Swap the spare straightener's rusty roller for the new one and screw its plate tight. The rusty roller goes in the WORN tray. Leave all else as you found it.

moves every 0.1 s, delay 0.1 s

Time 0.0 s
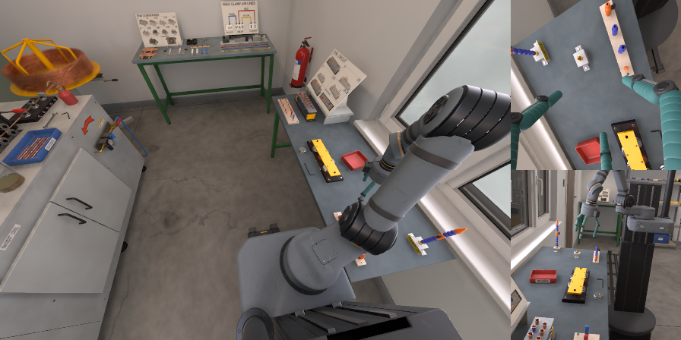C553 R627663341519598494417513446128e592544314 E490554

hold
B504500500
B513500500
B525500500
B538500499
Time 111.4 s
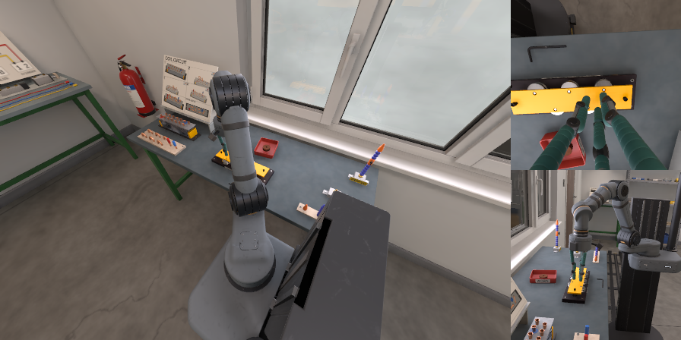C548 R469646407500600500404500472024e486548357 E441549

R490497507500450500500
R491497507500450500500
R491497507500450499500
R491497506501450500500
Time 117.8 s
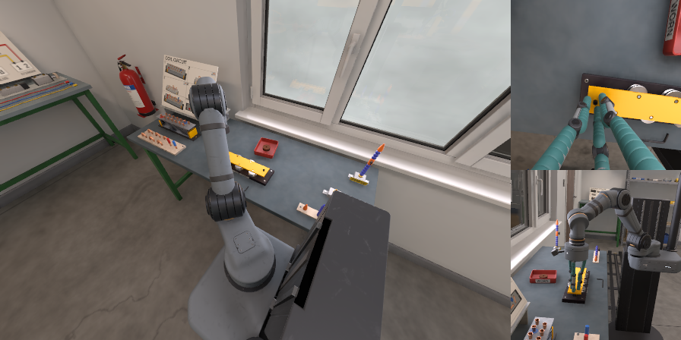C548 R455652417500600500590500544019e470556364 E441549

R499500500500442500500
R499500500500441500500
R500500500500441500500
R500500500500442500500
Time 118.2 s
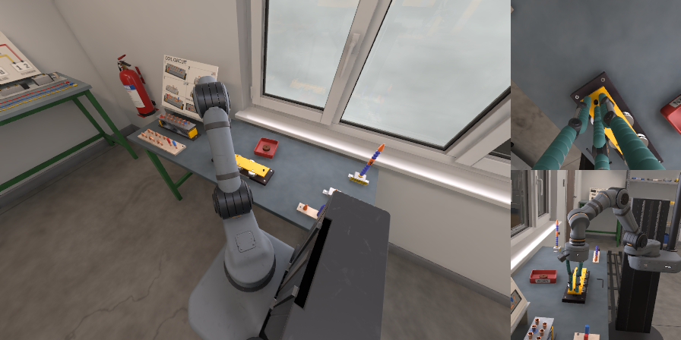C548 R455652417501600500525500597019e472556365 E441549

R500500500500442500500
R500500500500442500500
R500500500500442500500
R500500500500442499500
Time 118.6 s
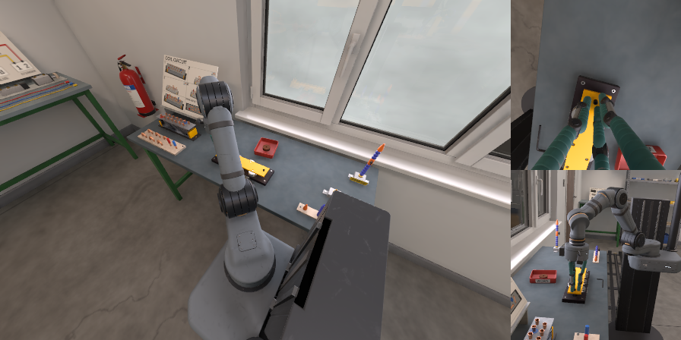C548 R455652417500600500442500581019e474556366 E441549

R500500500500442499500
R500500500500442500500
R500500500500442500500
R500500500500442500500
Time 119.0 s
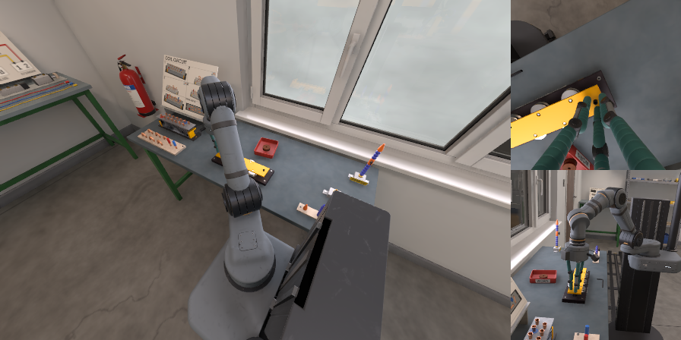C548 R455652417500600500400500508019e476556366 E441549

R500500500500441499500
R500500500500441499500
R500500500500442500500
R500500500500442500500e507503502
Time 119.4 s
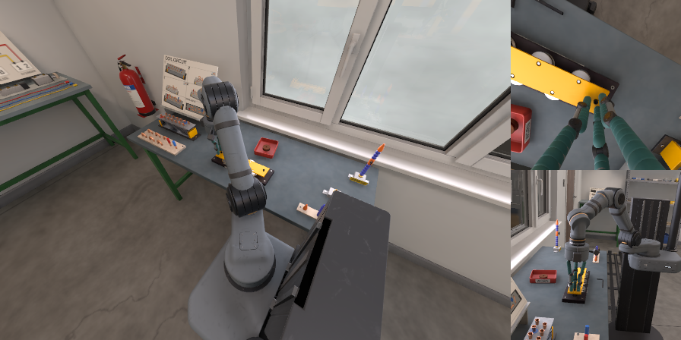C548 R455652417500600500430501429019e477557366 E441549

R500500500500442499500
R500500500500442499500
R499500500500442499500
R500500500500441499500
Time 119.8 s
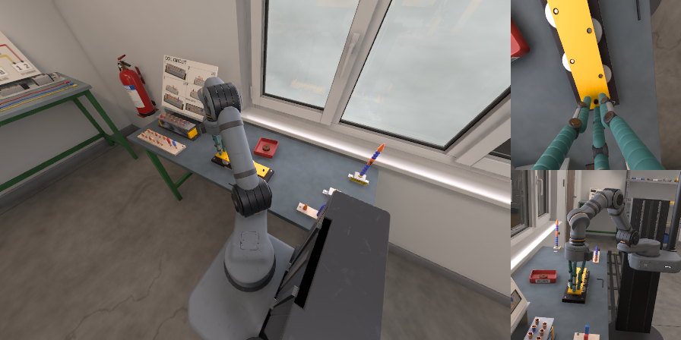C548 R455651417500600500509500400019e479558367 E441549

R501500500500445500481
R501500500500466500500
R500500500500488500500
hold
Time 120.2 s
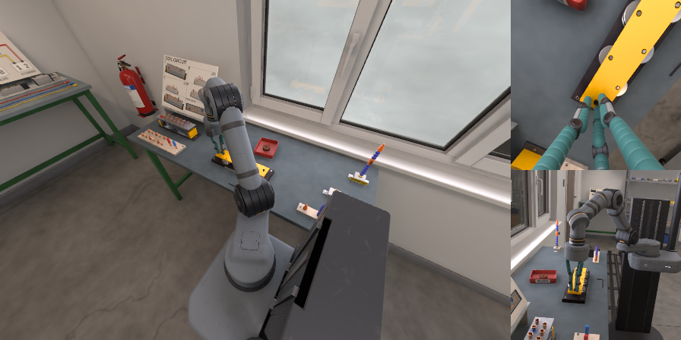C548 R455652417500600500573500432015e480558367 E441549

hold
hold
R500500500500504500500
R500500500500524500500
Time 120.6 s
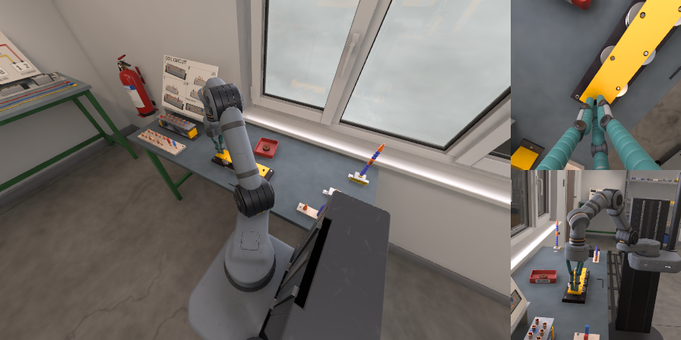C548 R455652417500600500574500433008e480558367 E441549

R500500500500546500500
R500500500500556501500
R500500500500558501500
R500500500500559501500e500500501
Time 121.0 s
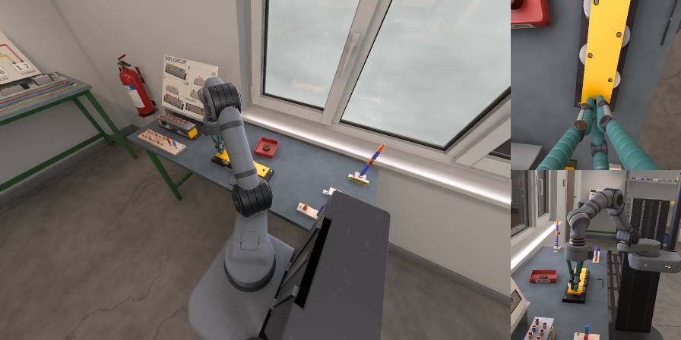C548 R455652417500600500527500404007e479557367 E441549

R500500500499558501500
R500500500500558501500
R500500500500558501500
R500500500500558501500
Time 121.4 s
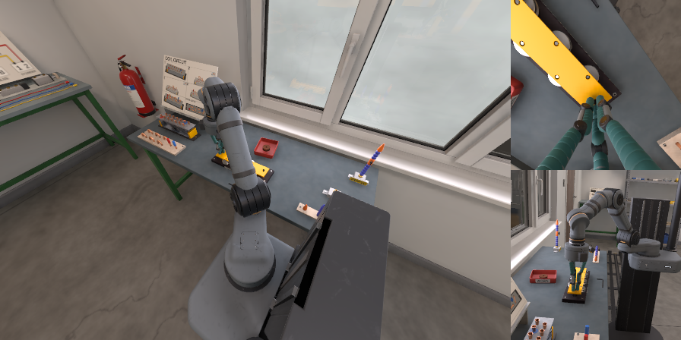C548 R455652417500600500443500418007e479557367 E441549

R500500500500559501500
R500500500500559500500
R500500500500558501500
R500500500500558501500
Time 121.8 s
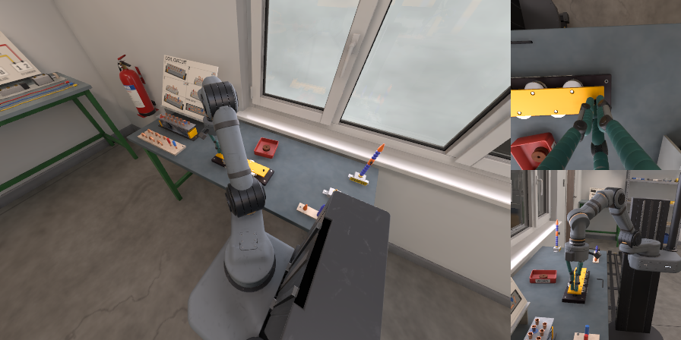C548 R455652417501600500400501491007e477556366 E441549

R500500500500558501500
R500500500500558500500
R500500500500559500500
R500500500500559500500
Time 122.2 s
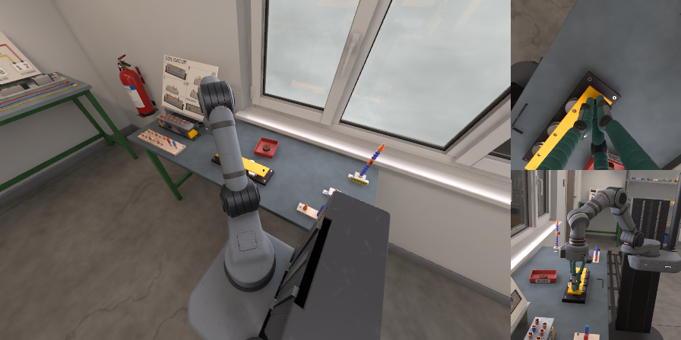C548 R455652417500600500429500570007e475556366 E441549

R500500500500558501500e498500500
R500500500500558501500
R500500500500558501500
R500500500500558500500
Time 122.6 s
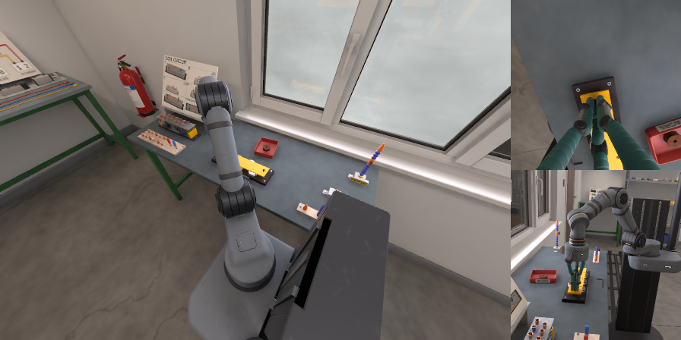C548 R455652417500600500508500600007e473556365 E441549

R500500500500558500500
R500500500500559500500
R500500500500554500500
R500500500500534500500
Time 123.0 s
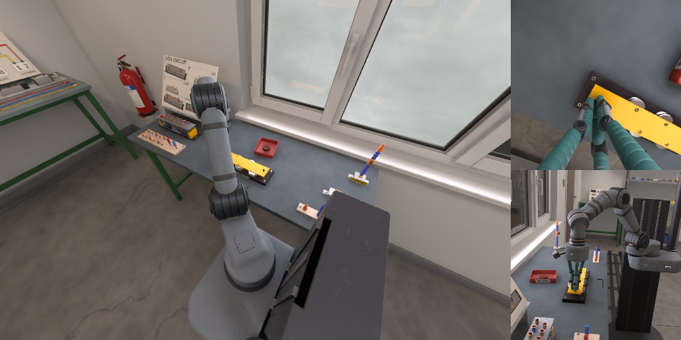C548 R455652417500600500582500558007e470556364 E441549

R500500500500512500500
hold
hold
R500500500500500500511
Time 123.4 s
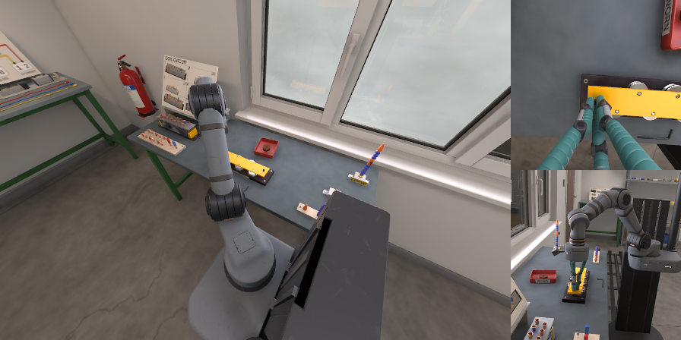C548 R455652417501600500595499531007e469556364 E441549

hold
hold
hold
R500500500500487500500
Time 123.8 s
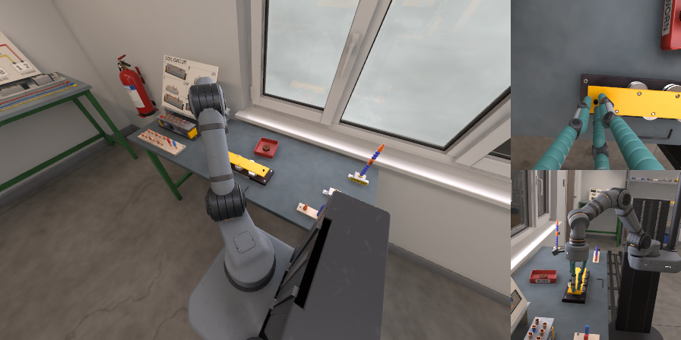C548 R455652417501600500595499531018e469556364 E441549

R500500500500464500500
R500500500500448500500
R500500500500442500500e509499503
R500500500500441500500
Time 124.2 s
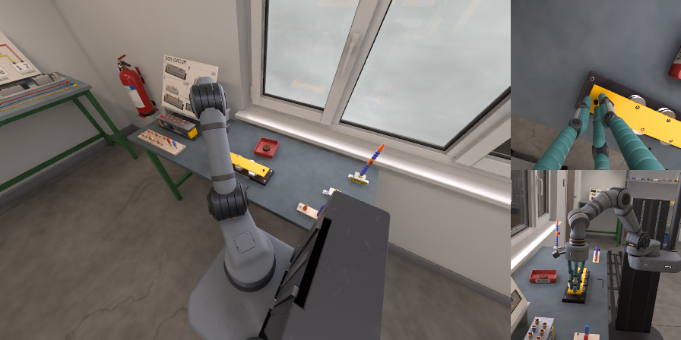C548 R455652417500600500572500569018e470556364 E441549

R501500500500442500500
R500500500500442500500
R499500500500442499500
R500500501500442499500
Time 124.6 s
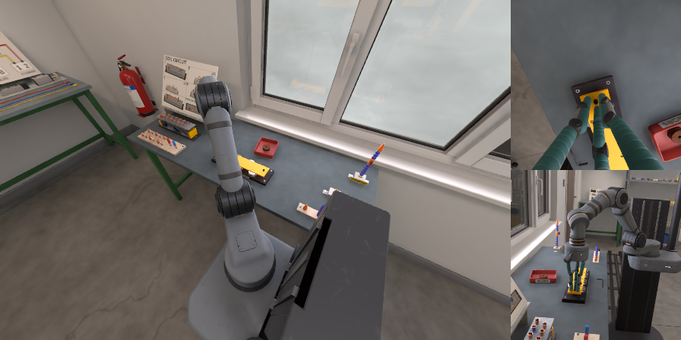C548 R455652417500600500493500600018e473556365 E441549

R500500500500442500500
R500500500500442500500
R500500500500441500500
R500500500500441500500
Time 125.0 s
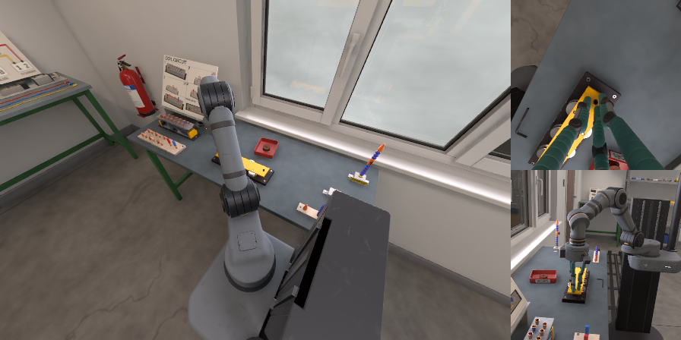C548 R455652417500600500419500559018e475556366 E441549

R500500500500442500500
R500500500500442499500
R500500500500442499500
R500500500500442499500
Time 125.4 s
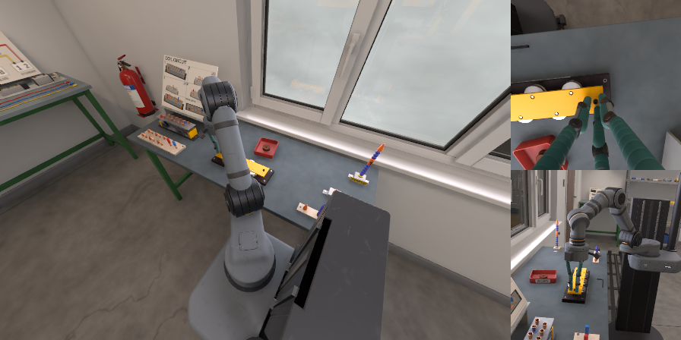C548 R455652417500600500403500476018e477556366 E441549

R500500500500442500500
R500500500500441500500
R500500500500441499500
R500500500500442499500e506504502
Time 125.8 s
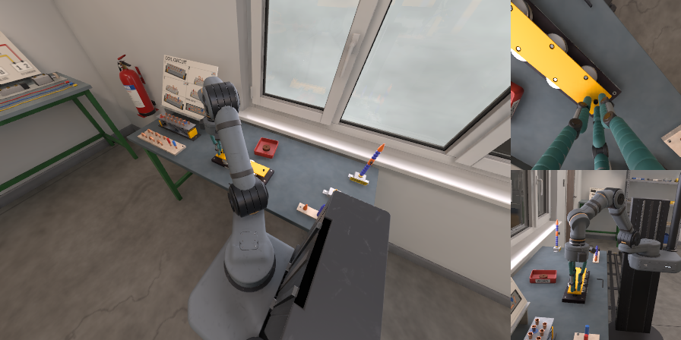C548 R455652417500600500456500410018e478557367 E441549

R499500500500442499500
R501500500500442500500
R500500500500442500500
R500500500500455499482
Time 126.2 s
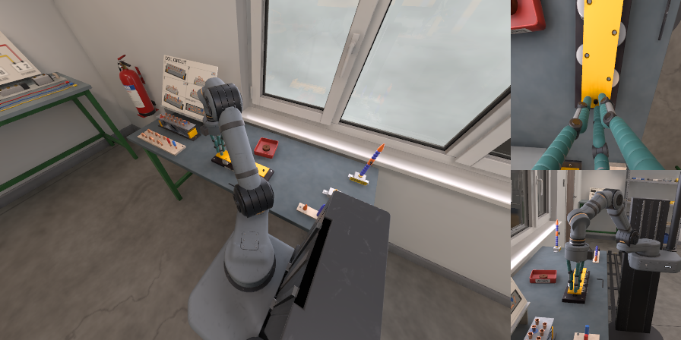C548 R455652417500600500541500409018e480558367 E441549

R500500500500478499500
R500500500500494500500
hold
hold
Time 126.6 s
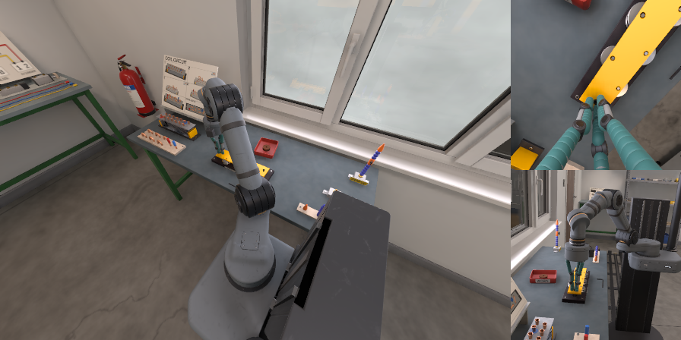C548 R455652417500600500574500433009e481558367 E441549

hold
R500500500500513500500
R500500500500536500500
R500500500500553501500
